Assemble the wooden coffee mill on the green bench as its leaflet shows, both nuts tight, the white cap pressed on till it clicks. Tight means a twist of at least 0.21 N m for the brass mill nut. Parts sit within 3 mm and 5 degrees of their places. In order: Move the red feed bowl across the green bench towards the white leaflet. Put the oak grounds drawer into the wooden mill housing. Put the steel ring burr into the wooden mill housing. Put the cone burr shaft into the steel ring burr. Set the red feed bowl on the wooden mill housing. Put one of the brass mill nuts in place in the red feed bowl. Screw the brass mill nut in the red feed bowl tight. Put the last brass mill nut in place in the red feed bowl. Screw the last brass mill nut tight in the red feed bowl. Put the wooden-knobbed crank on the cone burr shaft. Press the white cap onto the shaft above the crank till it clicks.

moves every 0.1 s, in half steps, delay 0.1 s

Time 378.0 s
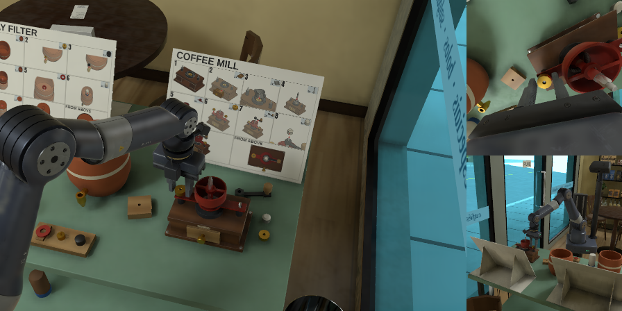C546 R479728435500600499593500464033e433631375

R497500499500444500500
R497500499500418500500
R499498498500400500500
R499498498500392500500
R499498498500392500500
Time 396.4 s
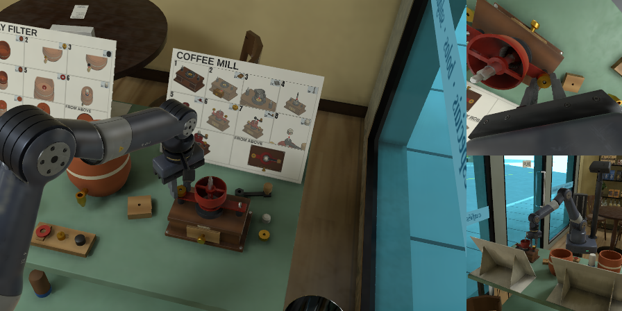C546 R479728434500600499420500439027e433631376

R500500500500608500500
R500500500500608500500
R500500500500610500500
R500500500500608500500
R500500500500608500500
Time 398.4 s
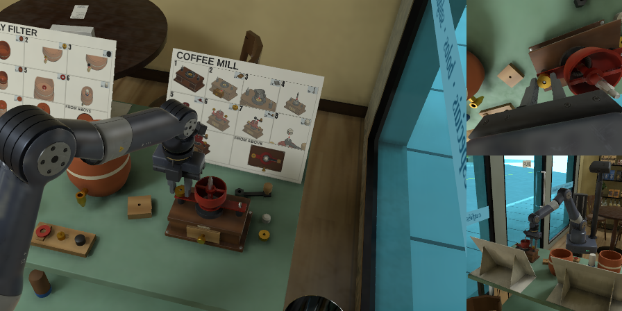C546 R479728435500600499595500469029e433631376

hold
R500498500500496500500
R500498500500472500500
R497498499500444500500
R497498499500418500500
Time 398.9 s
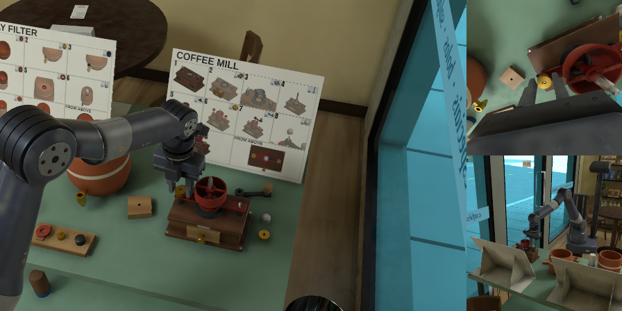C546 R479728435500600499596500472034e433631376

R500498500502400499500
R500500500502392499500
R499500498500390500500
R499498498500390500500
R499498498500390500500
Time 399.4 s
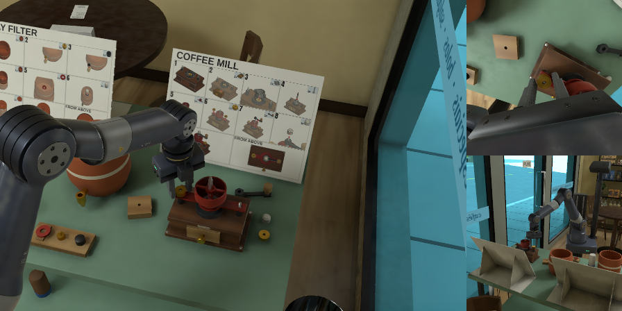C546 R479729435500600499581500559034e433631376

R499498498500392500500
R499500498500392500500
R500500500500392500500
R499500498500392500500
R499498498500392500500
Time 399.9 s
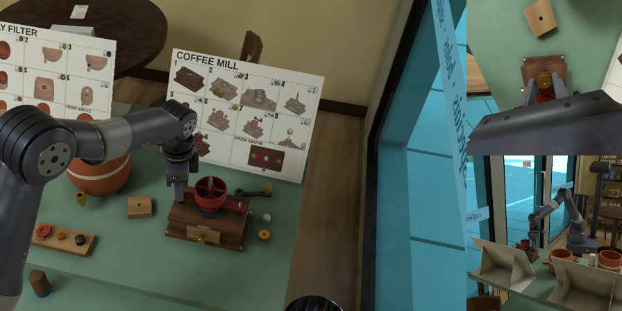C546 R479729435500600499490501599034e433631376

R499498498500392500500
R500498500500390500500
R500500500500390500500
R499500498500390500500
R499498498500390500500
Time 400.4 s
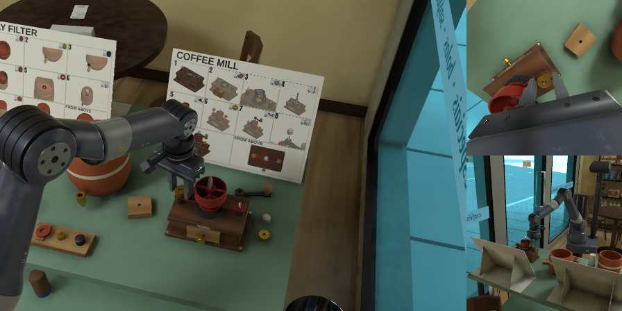C546 R479729435500600499409500542034e433631376

R499498498500390500500
R500498500500390500500
R498500501500390500500
R497500499500392500500
R499500498500392500500
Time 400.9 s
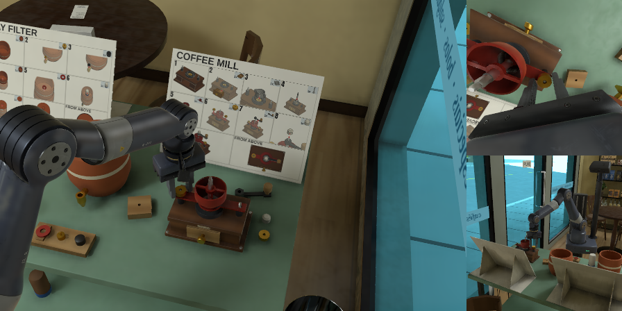C546 R479728435500600499418499443034e433631376

R499498498500390500500
R499498498500392500500
R499498498502396499500
R500498500502408499500
R500498500500430500500
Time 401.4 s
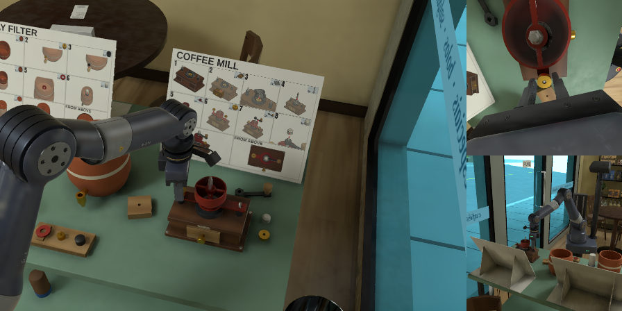C546 R479728435500600499506499400034e433631376

R500500500500460500500
R499500498
hold
R499498498500500500481
hold
